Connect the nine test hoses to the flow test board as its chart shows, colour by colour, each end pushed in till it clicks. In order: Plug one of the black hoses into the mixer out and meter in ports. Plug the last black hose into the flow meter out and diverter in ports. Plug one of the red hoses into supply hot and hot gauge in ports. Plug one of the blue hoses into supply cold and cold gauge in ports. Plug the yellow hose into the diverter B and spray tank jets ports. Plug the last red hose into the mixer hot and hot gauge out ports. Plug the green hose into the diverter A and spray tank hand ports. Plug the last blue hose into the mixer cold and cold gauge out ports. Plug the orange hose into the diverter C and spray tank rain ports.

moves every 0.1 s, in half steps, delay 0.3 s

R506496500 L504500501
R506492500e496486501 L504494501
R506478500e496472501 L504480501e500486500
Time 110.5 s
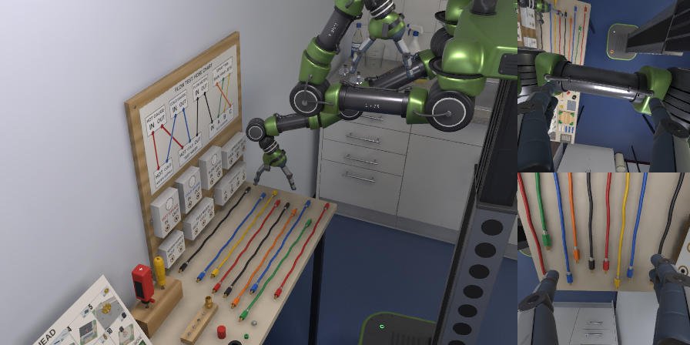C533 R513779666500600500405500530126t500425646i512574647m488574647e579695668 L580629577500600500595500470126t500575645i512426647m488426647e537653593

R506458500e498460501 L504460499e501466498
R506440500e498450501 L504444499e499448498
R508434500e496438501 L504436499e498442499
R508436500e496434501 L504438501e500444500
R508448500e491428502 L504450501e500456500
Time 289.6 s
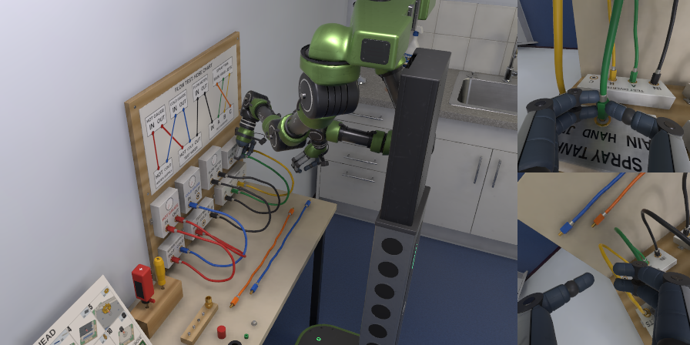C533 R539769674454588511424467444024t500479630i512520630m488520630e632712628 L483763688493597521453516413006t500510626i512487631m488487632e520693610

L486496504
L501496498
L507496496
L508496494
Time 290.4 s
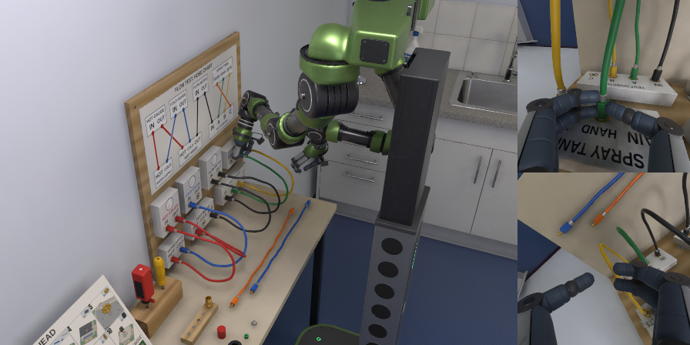C533 R538769674454588511424467444024t500479630i512520630m488520630e632712628 L481763689493597522453516413006t500510626i512487631m488486632e520694610

Lt500486491i500515490m500517489
L503498497t500491494i500510493m500511492
L501498498t500502500i500501497m500501496
Lt500510503i500494499m500494498
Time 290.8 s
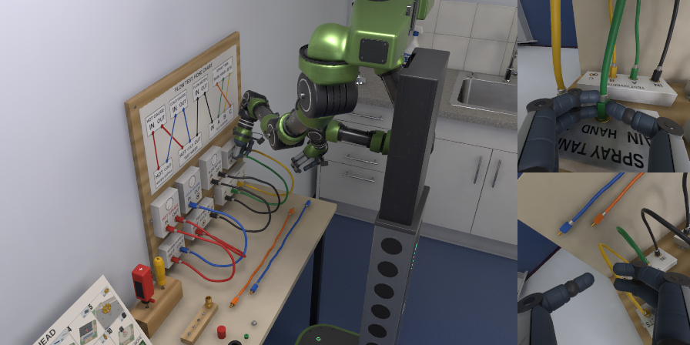C533 R538769674454588511424467444024t500479630i512520630m488520630e632712628 L482763689493597522453516413006t500510626i512487631m488487632e520694610

L501496498t500511504i500493499m500493499
L502492494t500511504i500492500m500493500
L502484492t500505502i500496501m500497501
R501500498 L508472488501500502500t500501500i500499500m500499500
R505502497499502502500 L516460482503500505500
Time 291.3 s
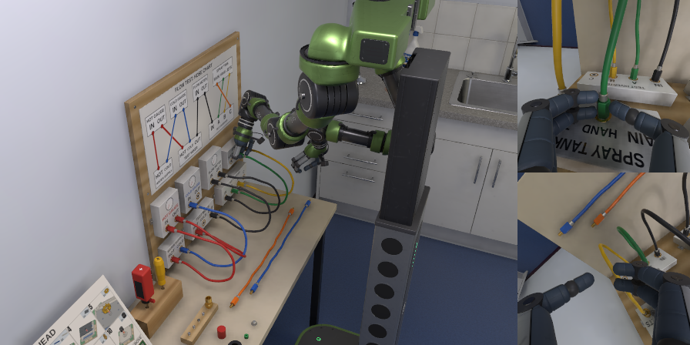C533 R539769674454588511424467444024t500479630i512520630m488520630e632712628 L482762689493597522453516413020t500519629i512482630m488482630e520693610

R515510498501504504500 L521456471507500512500
R527518499500508506500 L518458459512498518500
R536526498500512508500 L506468443521492523500
R540532497499518510500 L489476428526486524500
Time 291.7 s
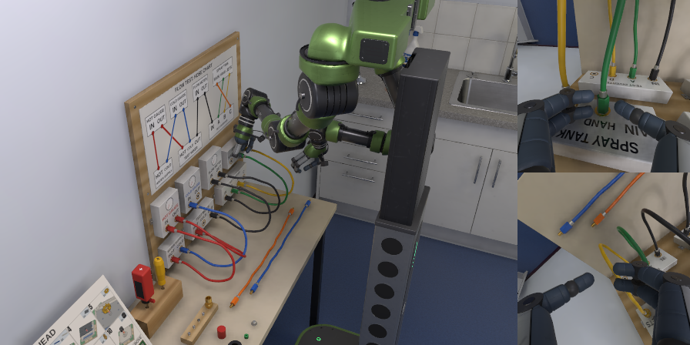C533 R539770674454588511424467445024t500479630i512520630m488520630e633711627 L483758687491597523453516413025t500522630i512480631m488480631e523698606

R539536495497520510500 L475482412532478518500
R535536493498522508500 L465484398535474510500
R529532494497520503500 L463488388535470500500
R524530495498520499500 L468490385535468493500
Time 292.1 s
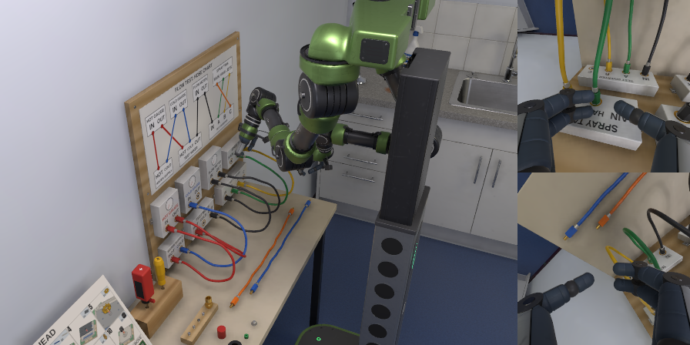C533 R544774674450586514421463451024t500479630i512520630m488520630e637708622 L483752679478592533455521413025t500522629i512480630m488480630e528711591

R522528496499520498500 L477494383532468488500
R518528495499520498500 L486494382531468486500
R516526496497520495500 L498496383530466484500
R513526498497520495500 L508498384528466481500
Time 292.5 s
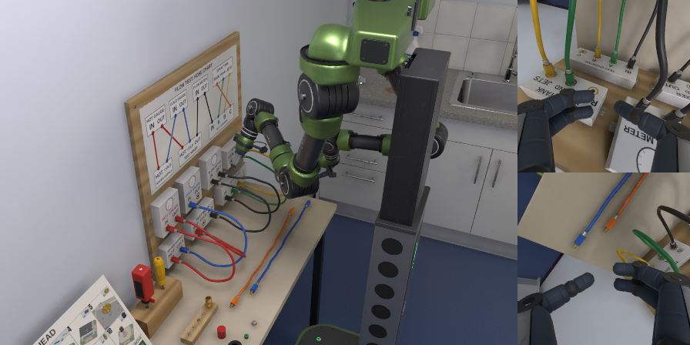C533 R549780674451585519417461461024t500479630i512520630m488520630e638706621 L477750661471584547470539413025t500522629i512480630m488480630e530720571

R511526497498522493500 L520502385526464481500
R509526498498522493500 L529506385524464480500
R507524498498522493500 L540510389521464479500
R504524499496522493500 L550516390517462478500
